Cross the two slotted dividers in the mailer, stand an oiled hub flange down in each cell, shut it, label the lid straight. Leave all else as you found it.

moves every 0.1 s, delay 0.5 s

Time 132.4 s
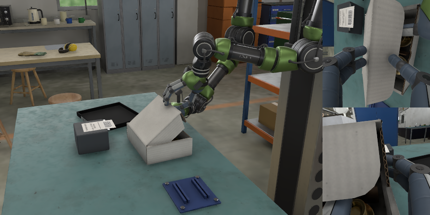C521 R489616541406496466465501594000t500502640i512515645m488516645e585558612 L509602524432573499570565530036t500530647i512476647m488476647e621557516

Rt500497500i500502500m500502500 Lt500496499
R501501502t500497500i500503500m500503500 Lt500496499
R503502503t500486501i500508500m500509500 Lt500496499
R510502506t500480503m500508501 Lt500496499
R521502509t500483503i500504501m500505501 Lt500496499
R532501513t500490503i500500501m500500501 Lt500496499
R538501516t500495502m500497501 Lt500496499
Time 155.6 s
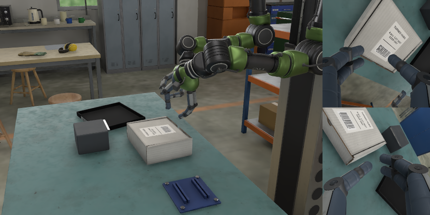C521 R504604563440551438427434516012t500485645i512514646m488514646e609556621 L511600506474595516419469550039t500529646i512472647m488472647e623558512

done
